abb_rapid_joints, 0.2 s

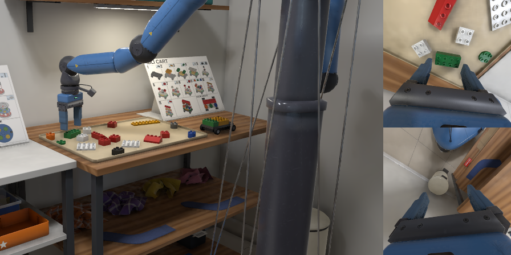R joints 20 -14 122 0 -108 0, 325 -303 115, 0 0 -100, 34 94 0, 94. L joints 46 34 48 0 -81 0, 452 607 50, 0 0 -100, -73 69 0, 71. Torso joints 815. Base. Camera -1282 786 487, 90 -35 -25, -35 -94 4
T_ROB_R: MoveAbsJ [19.7,-14.2,121.7,0.1,-107.6,-0.1], vmax, fine, tool0;
T_ROB_R: g_MoveTo 94.0;
T_ROB_L: MoveAbsJ [46.5,33.6,47.7,0.2,-81.3,0.1], vmax, fine, tool0;
T_ROB_L: g_MoveTo 71.4;
Set_torso [815.2];
Set_base [0.0,0.0,0.0];

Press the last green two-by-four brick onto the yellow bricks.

T_ROB_L: MoveAbsJ [46.6,34.3,44.0,0.2,-78.3,-0.1], vmax, fine, tool0;
Set_base [0.2,0.1,0.0];
